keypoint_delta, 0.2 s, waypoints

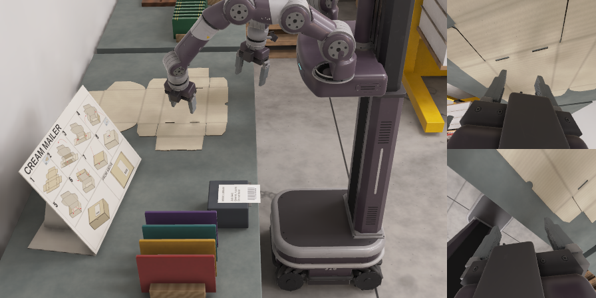R 66 1003 1837, -14 99 5, -78 -14 61, 94. L -169 1043 1713, 3 92 39, -90 -14 42, 62. Base. Camera 1103, -2 58 81, 100 3 0

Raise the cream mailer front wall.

R509518481506503522477496471 L478526526475492499490487547 B500500500
